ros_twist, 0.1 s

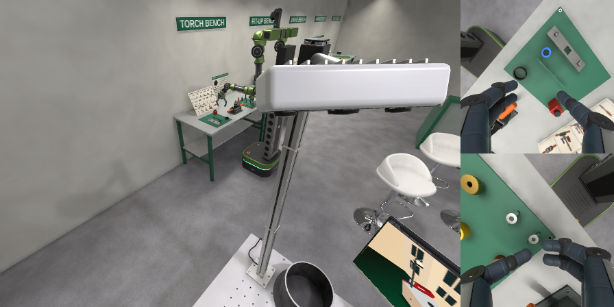R 350 -151 822, 0 0 -100, -79 62 0, 13, tips 0 -16 129, 12 15 131, -12 15 131. L 410 402 975, 0 0 -100, 76 65 0, 62, tips 0 40 146, 12 -39 147, -12 -39 147. Base. Camera -1057 2017 1866, 51 -62 -59, -77 -64 1

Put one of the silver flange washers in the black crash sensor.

right_twist: {linear: {x: 0.004, y: -0.001, z: -0.050}, angular: {x: 0.00, y: 0.00, z: 0.00}}
right_gripper: {position: 0.013}
right_thumb: {thumb_x: 0.000, thumb_y: 0.000, thumb_z: 0.000}
right_index: {index_x: 0.000, index_y: 0.000, index_z: 0.000}
right_middle: {middle_x: 0.000, middle_y: 0.000, middle_z: 0.000}
left_twist: {linear: {x: 0.000, y: 0.000, z: 0.000}, angular: {x: 0.00, y: 0.00, z: 0.00}}
left_gripper: {position: 0.062}
left_thumb: {thumb_x: 0.000, thumb_y: 0.000, thumb_z: 0.000}
left_index: {index_x: 0.000, index_y: 0.000, index_z: 0.000}
left_middle: {middle_x: 0.000, middle_y: 0.000, middle_z: 0.000}
cmd_vel: {linear: {x: 0.000, y: 0.000}, angular: {z: 0.00}}
